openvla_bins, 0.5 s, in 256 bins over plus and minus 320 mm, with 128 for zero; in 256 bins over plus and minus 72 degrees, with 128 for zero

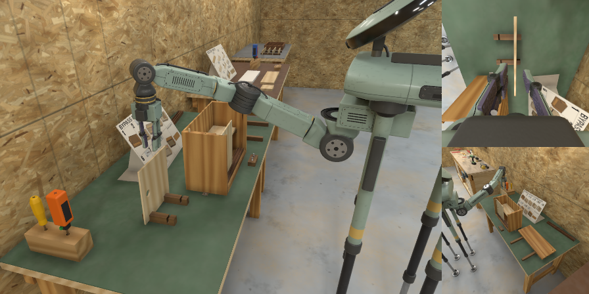R -240 -12 1038, 0 89 46, -96 -13 24, 30. Base. Camera 731, -2 -89 -45

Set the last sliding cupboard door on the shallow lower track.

128 134 131 128 128 128 64 128 128 128
